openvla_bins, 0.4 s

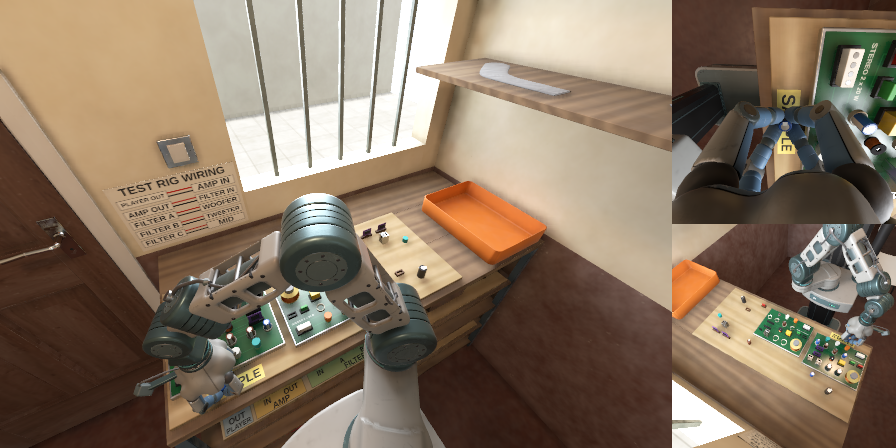R -256 363 604, 0 75 66, 27 -63 72, 12, tips 0 -13 157, 15 0 157, 0 18 157, -16 0 157. Base. Camera 714, 0 -76 -65

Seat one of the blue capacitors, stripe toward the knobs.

150 89 123 128 97 102 0 128 128 128 127 128 127 128 128 128 129 128 127 128 128 128
